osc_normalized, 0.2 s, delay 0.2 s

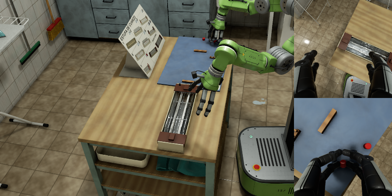R 390 -448 35, 29 12 -95, 39 -92 0, 0, tips 18 -8 144, 18 5 143, -18 14 146, -18 -14 146. L 504 399 274, 43 8 -90, 21 -98 1, 126, tips 18 74 147, 18 -74 147, -18 -74 147, -18 74 147. Base. Camera 527 1486 1246, 13 -75 -65, -99 -9 -10

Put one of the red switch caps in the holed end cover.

[-0.015, -0.003, 0.012, 0.113, -0.263, 0.002, 0.90, 0.000, -0.018, 0.012, 0.000, 0.025, 0.012, 0.000, 0.025, 0.012, 0.000, -0.025, 0.013, 0.000, 0.000, 0.000, 0.000, 0.000, 0.000, -1.00, 0.000, 0.000, 0.000, 0.000, 0.000, 0.000, 0.000, 0.000, 0.000, 0.000, 0.000, 0.000, 0.000, 0.000, 0.000]
